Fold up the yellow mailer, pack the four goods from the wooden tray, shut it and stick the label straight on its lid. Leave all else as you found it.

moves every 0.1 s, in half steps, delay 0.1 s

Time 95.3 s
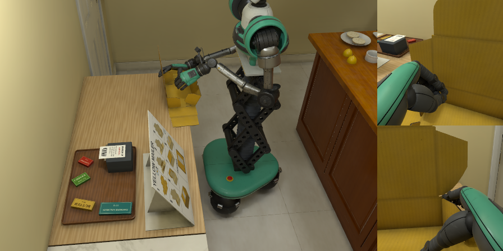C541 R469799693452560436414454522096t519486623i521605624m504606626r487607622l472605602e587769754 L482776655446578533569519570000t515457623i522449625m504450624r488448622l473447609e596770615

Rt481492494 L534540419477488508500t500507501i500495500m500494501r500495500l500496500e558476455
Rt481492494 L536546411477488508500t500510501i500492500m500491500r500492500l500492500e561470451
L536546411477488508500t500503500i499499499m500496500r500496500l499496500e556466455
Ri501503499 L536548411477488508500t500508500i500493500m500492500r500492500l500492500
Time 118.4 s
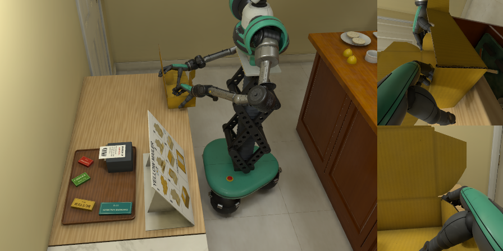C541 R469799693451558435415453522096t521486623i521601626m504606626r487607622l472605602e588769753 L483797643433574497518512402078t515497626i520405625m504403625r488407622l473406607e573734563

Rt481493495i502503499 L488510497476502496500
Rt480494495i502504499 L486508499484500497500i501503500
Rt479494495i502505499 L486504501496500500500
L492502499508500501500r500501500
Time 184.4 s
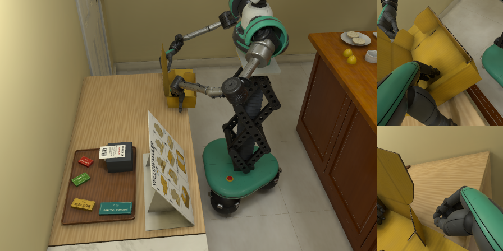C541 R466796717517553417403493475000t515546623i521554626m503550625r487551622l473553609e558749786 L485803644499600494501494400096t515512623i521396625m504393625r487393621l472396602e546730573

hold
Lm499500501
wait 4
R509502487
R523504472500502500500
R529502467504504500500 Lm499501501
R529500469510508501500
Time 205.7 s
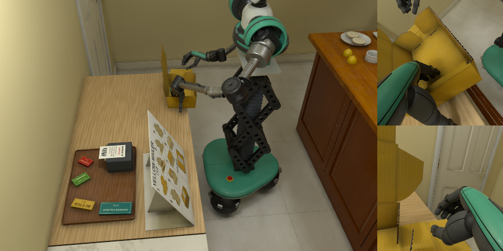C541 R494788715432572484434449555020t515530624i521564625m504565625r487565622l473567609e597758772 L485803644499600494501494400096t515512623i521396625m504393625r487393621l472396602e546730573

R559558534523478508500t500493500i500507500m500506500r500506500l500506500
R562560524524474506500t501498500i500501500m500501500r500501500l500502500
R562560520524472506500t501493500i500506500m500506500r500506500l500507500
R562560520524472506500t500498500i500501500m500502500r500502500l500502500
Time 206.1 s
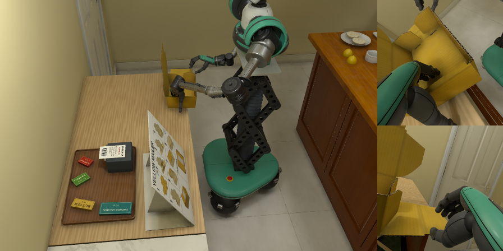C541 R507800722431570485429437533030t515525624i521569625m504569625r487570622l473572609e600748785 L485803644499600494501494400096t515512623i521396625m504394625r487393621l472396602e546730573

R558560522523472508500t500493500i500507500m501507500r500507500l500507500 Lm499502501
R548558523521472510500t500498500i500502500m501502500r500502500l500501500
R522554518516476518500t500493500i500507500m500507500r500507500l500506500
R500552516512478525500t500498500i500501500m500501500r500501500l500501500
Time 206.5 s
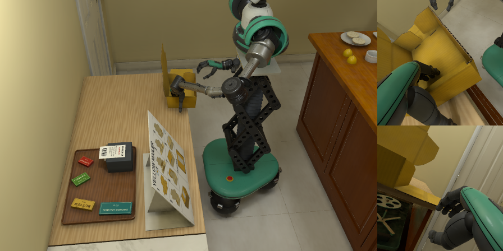C541 R519813727428567482431428508040t515519624i521575625m504575625r487575622l473577609e598742791 L485803644499600494501494400096t515512623i521396625m504394625r487393621l472396602e546730573

R487550513509478529500t500493500i500506500m500506500r500506500l500507500
R483548514507478529500t500498500i500502500m500501500r500501500l500502500
R481548514508480527500t500493500i500507500m500507500r500507500l500505500
R477546514510480525500t500498500i500502500m500502500r500502500l500501500
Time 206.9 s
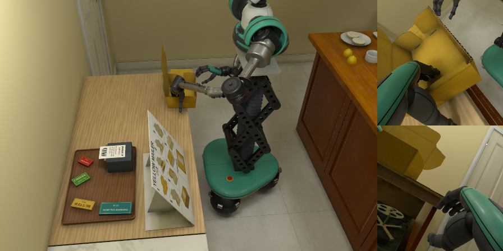C541 R516823730419552473448415493050t515514624i521580625m504579625r487580622l472582610e592749787 L485803644499600494501494400096t515512623i521396625m504394625r487393621l472396602e546730573

R465530509506486519500t500493500i500506500m500507500r500507500l500506500
R455514506503492510500t500490500i500510500m500510500r500510500l501507499
R468506503502496504500t500485500i500515500m500515500r500515500l500511497
R486502503t500483500i500516500m500517500r500516500l500511496
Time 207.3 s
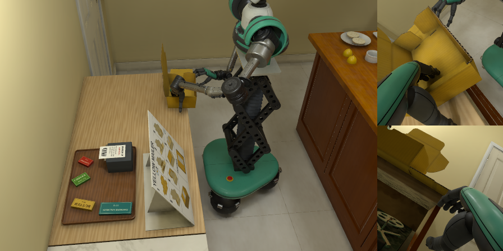C541 R509828731416542467460409485069t515505625i521589626m504589626r487590622l473590609e584756780 L485803644499600494501494400096t515512623i521396625m504394625r487393621l472396602e546730573

Rt500485498i500511499m500515499r500514500l499513494
Ri500508498l500508496
R498500500m500504500l500505497
hold
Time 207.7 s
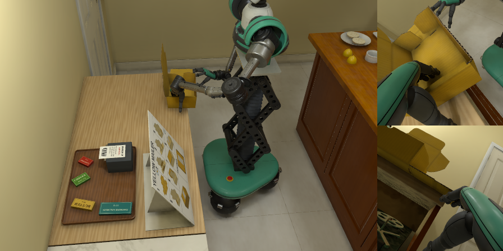C541 R509828731416542467460409485096t515488623i521601626m504606625r487606622l472603603e583757780 L486803644499600494501494400096t515512623i521396625m504394625r487393621l472396602e546730573

hold
hold
hold
Lm500501502
hold
hold
hold
hold
hold
Lm499502501
L502516496
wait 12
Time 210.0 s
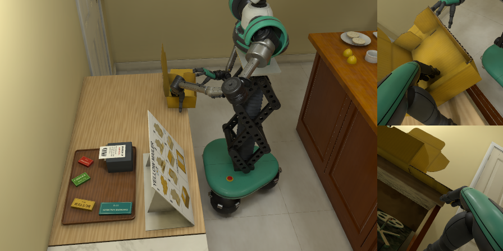C541 R508828731416543467460409485096t515488623i521603625m504607625r487606622l473603603e583757780 L485804644499600494501494400096t515512623i521396625m504393625r487393621l472396602e546730573

hold
hold
hold
Lm500502501
hold
hold
Lm500502502
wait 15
Lm500503502
hold
hold
hold
hold
hold
hold
hold
hold
hold
hold
Lm499502501
hold
hold
hold
hold
hold
hold
hold
hold
hold
hold
Lm500503502
hold
hold
hold
hold
R497478506500496500500
R497454512500492500500
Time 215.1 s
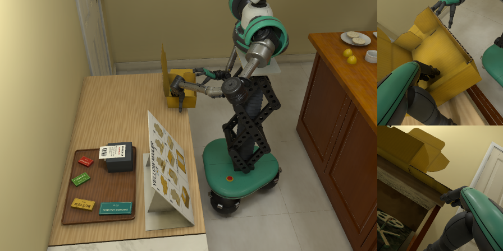C541 R509828731416543467460409485096t515488623i521604625m504607625r487606622l472603603e583757780 L485803644499600494501494400096t515512623i521396625m504394625r487393621l472396602e546730573

R497442516500490500500
R497444512502490502500t500501501i500501500m500499500
R493448507503488506500
R488452503509486511500t500502501i500499500m500498499r500498500l499500500
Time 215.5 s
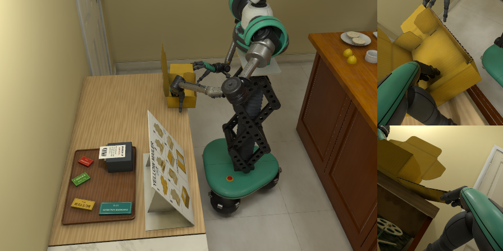C541 R508816734418542462462409481096t515487623i521605625m504605626r487606622l472603603e583748790 L485803644499600494501494400096t515512623i521396625m504394625r487393621l472396602e546730573

R482458498514484517500 Lm500502501
R476462494518482524500t500503501i500498501m500499500l500499500
R474464494518482526500r500499500
R476464494520482526500i500498501m500499500r500499500l499500500
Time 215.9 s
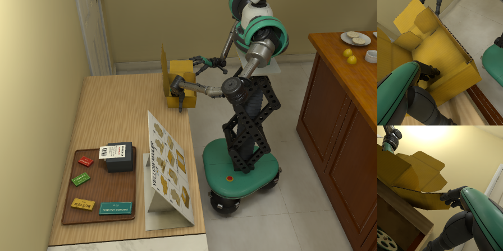C541 R504807733417535456478408467096t515490624i521603625m504602625r487604622l473600604e579742795 L485803644499600494501494400096t515512623i521396625m504394625r487393621l472396602e546730573

R477464490520482524500t500503501i500497501m500498500r500498500l499502499
R475464488518482522500t500510502i500496500m500496500r500496500l499501500e469480513
R476464478511484513500t501522504i500491501m500493501
R475464468504488502500t501525503i500491500m500493500r500496500l500499501
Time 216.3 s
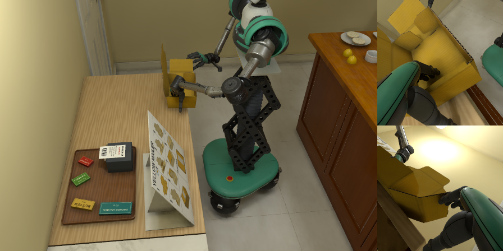C541 R500799731418528450499412453084t515497625i521592627m504599625r487601622l472600605e573739798 L485803644499600494501494400096t515512623i521396625m504394625r487393621l472396602e546730573

R476466460500490496500t501533500i500487500m500490500 Lm500502502
R476464458501490494500t501525497r500496500l500497501
R476466456501488494500t501519495i500493498m500493499
R474472455503488494500t501509495i500499499m500495500e472490503
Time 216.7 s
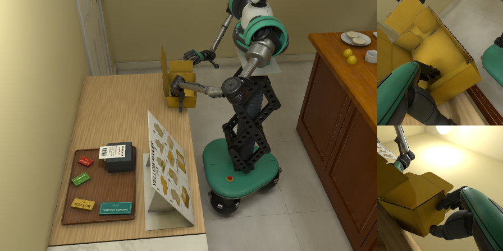C541 R495792723423530444500412453035t516532626i520575627m504589626r487597622l473595607e569736800 L485803644499600494501494400096t515512623i521396625m504394625r487393621l472396602e546730573

R472476453503488494500t500495499i500506500m500499500e466490501
R470480451505488492500t499489500i501502500m500491500r500485500l499491502e464494499
R470484451505490492500t498479502i501505500m500494500l500489502e466498495
R473490449505490494500t499477501i501509499m499500500r500493499l500497501e467502493
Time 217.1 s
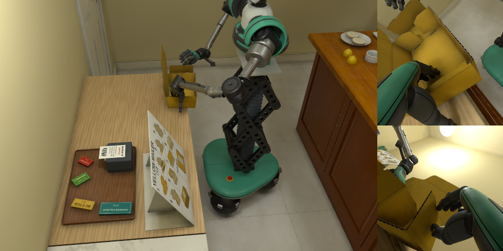C541 R490787712430535438500413451035t516529624i520575626m504582625r487588622l473587610e563734800 L485803644499600494501494400096t515512623i521396625m504394625r487393621l472396602e546730573

R475494447507492495500t500475500i500515499m500510500r500507499l500507498e467508487
R475500449506494497500t502476499i500515499m500513500r500511500l500509498e469510485
R483500468504496498500t503480498i500509500l500508497
R493502487t504486498l499506498
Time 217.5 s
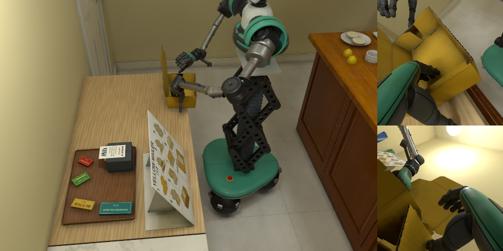C541 R485786702434539436501415447076t513500624i521591625m504591625r487592622l473589609e556735797 L485803644499600494501494400096t515512623i521396625m504394625r487393621l472396602e546730573

R498502498t503493499 Lm500502501
Rt503498500
Rt503501501
Rt503502501
Rt503504501
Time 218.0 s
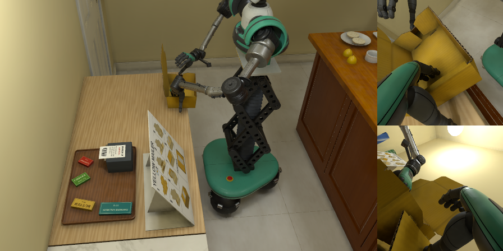C541 R485786702434540436501416446086t514492623i521593626m504593625r487593622l472595607e555735797 L485803644499600494501494400096t515512623i521396625m504394625r487393621l472396602e546730573

Rt503505501
Rt503505501
Rt503505500
Rt503504500
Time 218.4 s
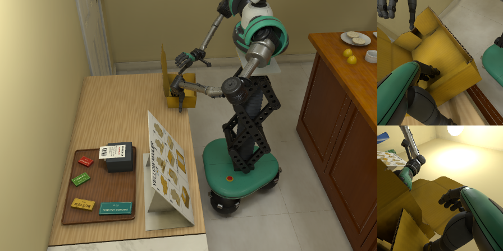C541 R485786702434540436501416446082t515497624i521593626m504593625r487593622l472595607e555735797 L485803644499600494501494400096t515512623i521396625m504394625r487393621l472396602e546730573

Rt502503500
Rt502502500
hold
Lm499502502
hold
Rt501500501
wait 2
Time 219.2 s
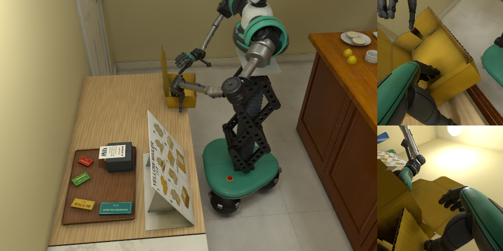C541 R485786702434540436501415447077t516501624i521593626m504593625r487593622l472595607e555735797 L485803644499600494501494400096t515512623i521396625m504394625r487393621l472396602e546730573

hold
Rt500499500
Lm500501501
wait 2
Rt500498499
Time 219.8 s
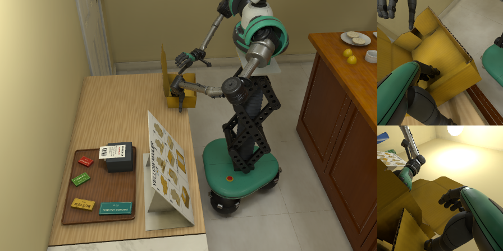C541 R485786702434540436501416447077t516501625i521593626m504593625r487593622l472595607e555735797 L485803644499600494501494400096t515512623i521396625m504393625r487393621l472396602e546730573

hold
hold
hold
hold
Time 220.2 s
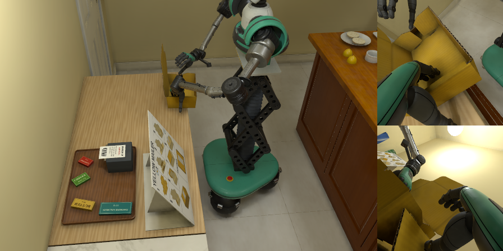C541 R485786702434540436501415447078t515500624i521593626m504593625r487593622l472595607e555735797 L485803644499600494501494400096t515512623i521396625m504393625r487393621l472396602e546730573

Lm500502501
hold
hold
hold
Lm500502502
hold
hold
Rt500499501
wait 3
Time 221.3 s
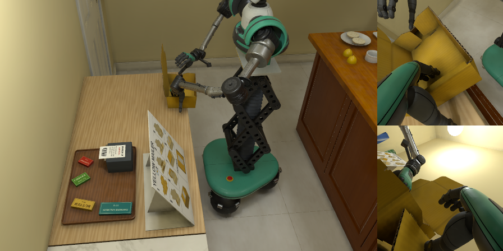C541 R485786702434540436501415447078t515500625i521593626m504593625r487593622l472595607e555735797 L485803644499600494501494400096t515512623i521396625m504393625r487393621l472396602e546730573

hold
Rt501499499
hold
Lm501502502
hold
hold
hold
Rt501500500
Lm500502501
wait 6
Rt502500501 Lm499502501
hold
Lm499502502
hold
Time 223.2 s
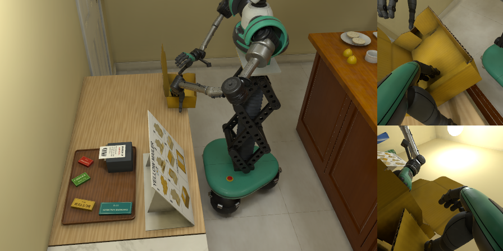C541 R485786702434540436501415447078t515500625i521593626m504593625r487593622l472595607e555735797 L485803644499600494501494400096t515512623i521396625m504393625r487393621l472396602e546730573

hold
hold
Rt502500499
Lm500502501
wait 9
Rt501500501
Lm500502502
hold
hold
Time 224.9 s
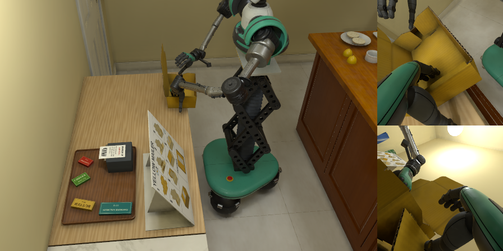C541 R485786702434540436501415447078t515500625i521593626m504593625r487593622l472595607e555735797 L485803644499600494501494400096t515512623i521396625m504394625r487393621l472396602e546730573

hold
hold
hold
hold
Rt501500499
hold
hold
Rt501499500
Lm500502501
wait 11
Rt502499500
hold
hold
hold
Rt501498501
hold
hold
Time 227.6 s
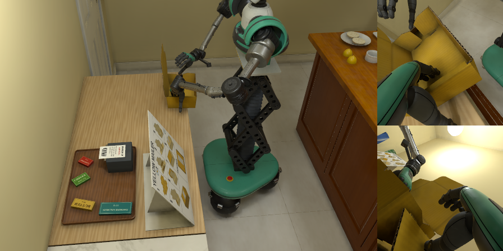C541 R485786702434540436501415447078t515500625i521593626m504593625r487593622l472595607e555735797 L485803644499600494501494400096t515512623i521396625m504394625r487393621l472396602e546730573

Rt501499500
Rt501499499
hold
Rt501500499 Lm500502502
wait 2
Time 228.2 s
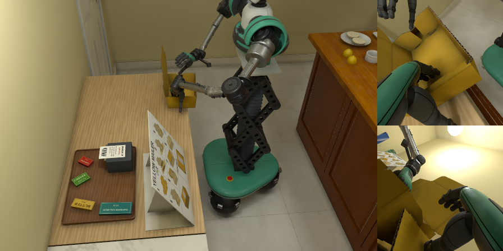C541 R485786702434540436501415447079t515500624i521593626m504593625r487593622l472595607e555735797 L485803644499600494501494400096t515512623i521396625m504394625r487393621l472396602e546730573

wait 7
Rt501501501
hold
hold
hold
hold
hold
hold
Rt501500499
hold
R500490504
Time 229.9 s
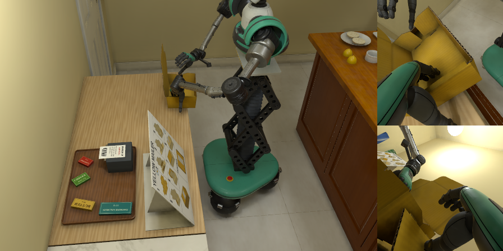C541 R485786702434540436501416447078t515501625i521593626m504593625r487593622l472595607e555735797 L485803644499600494501494400096t515512623i521396625m504394625r487393621l472396602e546730573

R503468512e496468518
R504452522e500452526
R505448529
R508446527498500498500t500507501i500496500m500495500r500496500l500496502 Lm500502501
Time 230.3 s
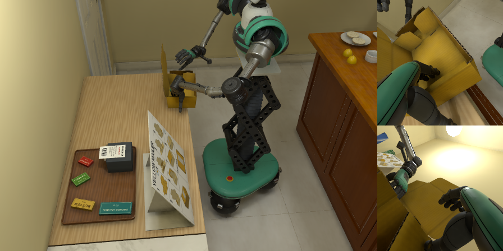C541 R486780704434540436501416446078t515500624i521593626m504593625r487593622l472595607e555729800 L485803644499600494501494400096t515512623i521396625m504394625r487393621l472396602e546730573

R510442521499502494500
R509446513499508488500t500511500i500491500m500491500r500491500l500492502
R510458501502514480500t500511500i500489500m500488500r500489500l500488501
R509474495503516472500t500510500i500489500m500488500r500489500l500487500
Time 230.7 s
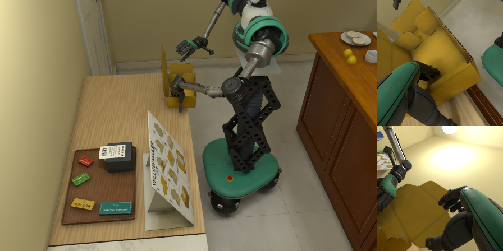C541 R488769709434543438495415447066t515507625i521588626m504588625r487589622l472590609e559718805 L485803644499600494501494400096t515512623i521396625m504394625r487393621l472396602e546730573

R507492493503518470500t500510500i500489500m500488500r500488500l500490500
R503502494503520470500t500509500i500488500m500488500r500488500l500490500
R502506496503520470500t500509500i500487500m500488500r500487500l500488500
R502506496503520470500t499503500i500494500m500494500r500494500l500496500
